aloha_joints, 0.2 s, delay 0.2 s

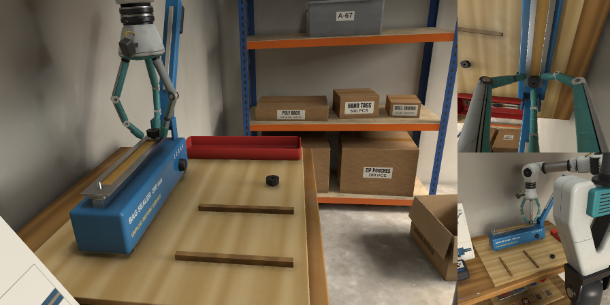R joints 92 28 -102 67 -85 80 -118, 633 -114 130, 0 0 -100, 92 -40 0, 37, tips 0 -25 199, 22 12 199, -22 12 199. Torso joints 440. Base. Camera 351 551 349, 18 -91 -36, -98 -17 -6
[1.602, 0.492, -1.777, 1.177, -1.481, 1.399, -2.058, 0.21, 0.000, -0.025, 0.199, 0.022, 0.012, 0.199, -0.022, 0.012, 0.199, 0.440, 0.000, 0.000, 0.000]

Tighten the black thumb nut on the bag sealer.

[1.600, 0.491, -1.773, 1.176, -1.482, 1.401, -2.139, 0.21, 0.000, -0.025, 0.199, 0.022, 0.012, 0.199, -0.022, 0.012, 0.199, 0.440, 0.000, 0.000, 0.000]
